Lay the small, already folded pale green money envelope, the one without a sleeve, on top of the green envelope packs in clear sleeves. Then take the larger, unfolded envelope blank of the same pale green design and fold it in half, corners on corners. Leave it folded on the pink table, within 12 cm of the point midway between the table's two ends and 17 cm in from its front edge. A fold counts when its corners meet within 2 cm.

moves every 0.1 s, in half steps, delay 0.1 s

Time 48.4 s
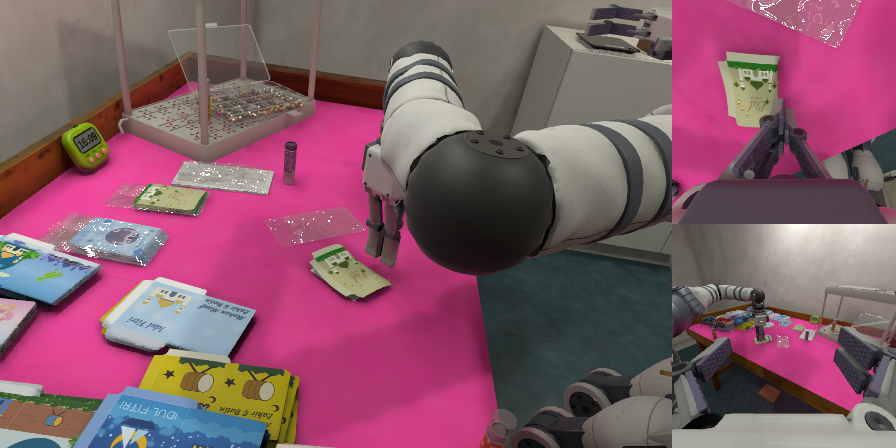C532 R614531460408507460460497592120e732541470 L525592388499600500568501573000e525538320

hold
hold
hold
L506478508496502504523
L512456516492500506540
L519448522488500508540
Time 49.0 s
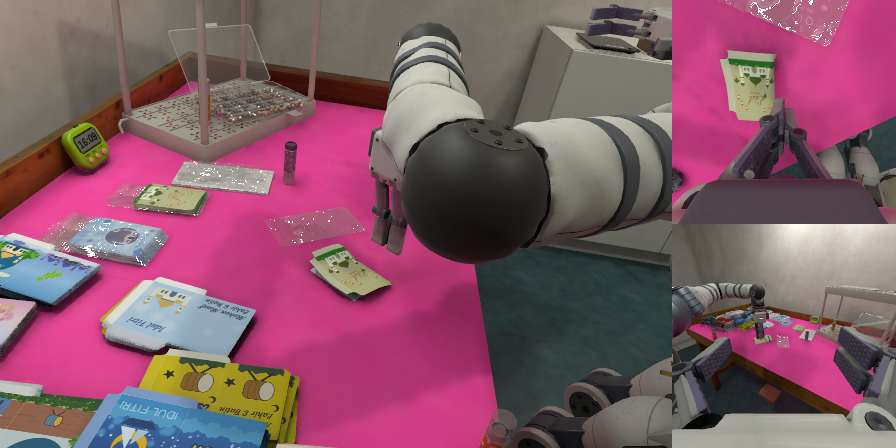C532 R614531460408507460460497592120e732541470 L526588389498600499568502573000e524536322

L521456523488500510540
L523462523488500510540
L523464525490500508540
L523464525490500508540
L525466527490500510540e492464564
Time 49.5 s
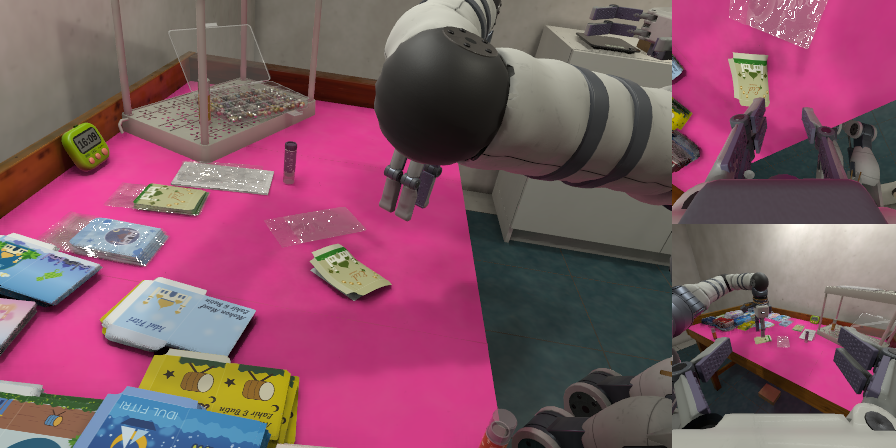C532 R614531460408507460460497592120e732541470 L532576394489599489567515572055e519525336

L525466527488500510540
L523470525490500508526
L512480514494500504500
L504494504
hold
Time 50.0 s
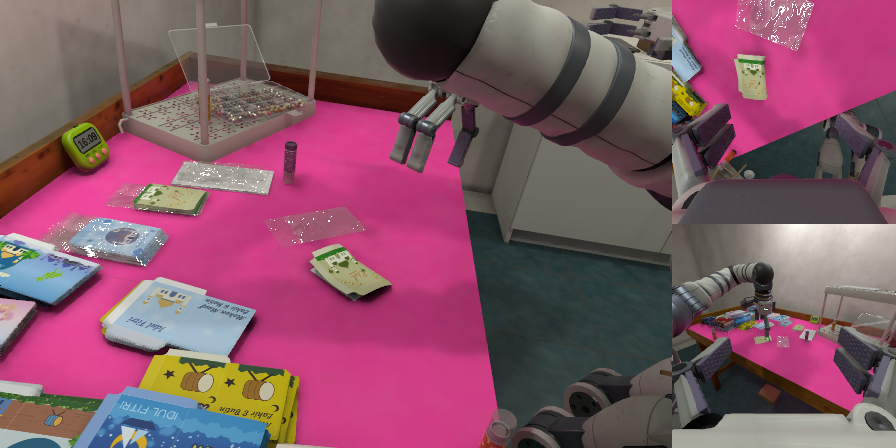C532 R614531460408507460460497592120e732541470 L537568401481596481565527571120e518516351

hold
hold
hold
hold
hold
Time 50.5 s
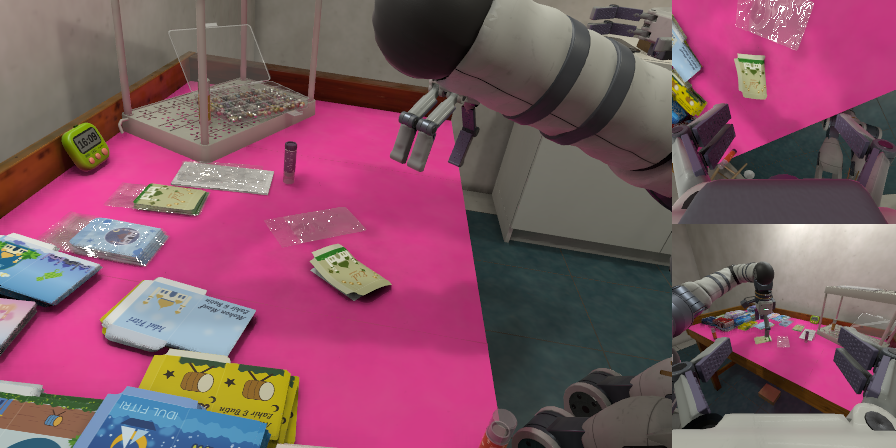C532 R614531460408507460460497592120e732541470 L537569401482596481566527571120e518516351

hold
hold
hold
hold
hold
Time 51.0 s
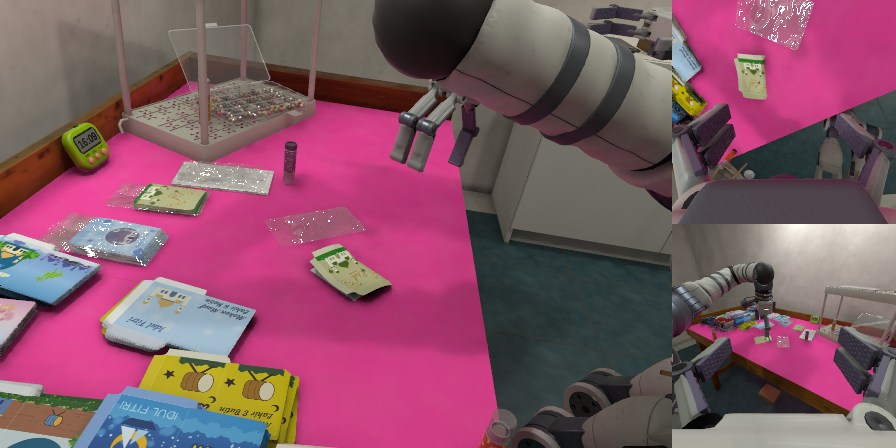C532 R614531460408507460460497592120e732541470 L537569401482596481566526571120e518516351

done
